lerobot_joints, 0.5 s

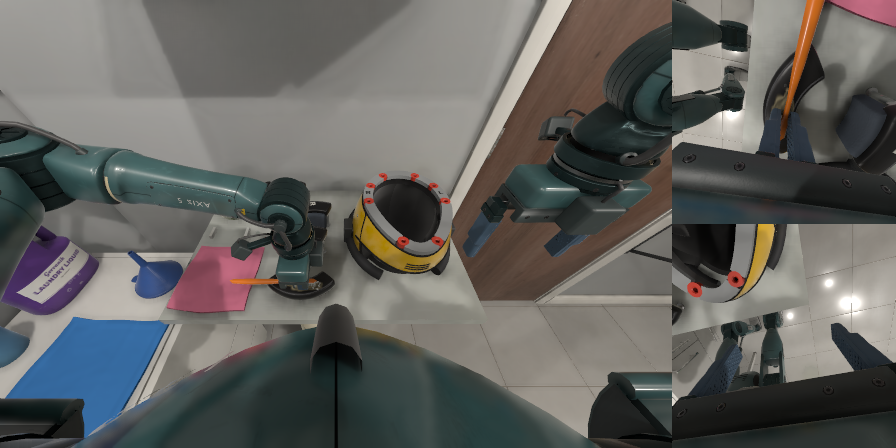R joints 112 70 -89 134 -69 100 -114, 302 -252 225, 0 0 -100, 0 -100 0, 110. L joints 92 29 -104 121 -95 78 1, 339 68 61, 0 -1 -100, 100 -1 0, 10. Torso joints 431. Base. Head 0 47. Camera 109 0 479, 68 0 -73, 0 -100 0
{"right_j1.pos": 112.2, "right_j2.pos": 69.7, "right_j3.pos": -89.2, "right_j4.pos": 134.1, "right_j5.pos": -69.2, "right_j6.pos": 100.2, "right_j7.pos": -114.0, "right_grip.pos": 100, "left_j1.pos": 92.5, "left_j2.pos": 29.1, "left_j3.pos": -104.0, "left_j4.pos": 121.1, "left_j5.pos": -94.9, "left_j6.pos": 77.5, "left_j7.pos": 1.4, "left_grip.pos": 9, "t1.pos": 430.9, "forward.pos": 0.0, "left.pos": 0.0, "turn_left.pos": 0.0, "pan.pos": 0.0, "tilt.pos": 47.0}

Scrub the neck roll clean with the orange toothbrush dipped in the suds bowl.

{"right_j1.pos": 112.2, "right_j2.pos": 69.8, "right_j3.pos": -89.2, "right_j4.pos": 134.0, "right_j5.pos": -69.2, "right_j6.pos": 100.2, "right_j7.pos": -114.2, "right_grip.pos": 100, "left_j1.pos": 92.4, "left_j2.pos": 33.2, "left_j3.pos": -104.5, "left_j4.pos": 122.8, "left_j5.pos": -95.5, "left_j6.pos": 77.9, "left_j7.pos": -0.9, "left_grip.pos": 0, "t1.pos": 430.7, "forward.pos": -0.1, "left.pos": -0.1, "turn_left.pos": 0.0, "pan.pos": 0.0, "tilt.pos": 46.9}
